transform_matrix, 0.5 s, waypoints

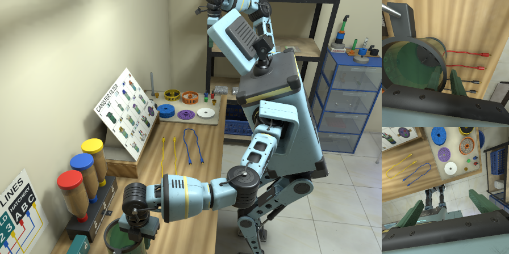R 356 -245 484, 0 0 -100, 0 -100 0, 110. L 423 699 139, 1 -1 -100, -100 7 -1, 25. Base. Camera 155 1204 977, 17 -80 -57, -98 -21 0
right matrix: 1.000 0.000 0.001 0.356 0.000 -1.000 0.001 -0.245 0.001 -0.001 -1.000 0.484; gripper: 0.110
left matrix: -0.067 -0.998 0.009 0.423 -0.998 0.067 -0.006 0.699 0.005 -0.009 -1.000 0.139; gripper: 0.025
base: 0.000 0.000 0.000

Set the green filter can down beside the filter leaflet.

left matrix: -0.067 -0.998 0.010 0.423 -0.998 0.067 -0.006 0.699 0.005 -0.010 -1.000 0.139; gripper: 0.000
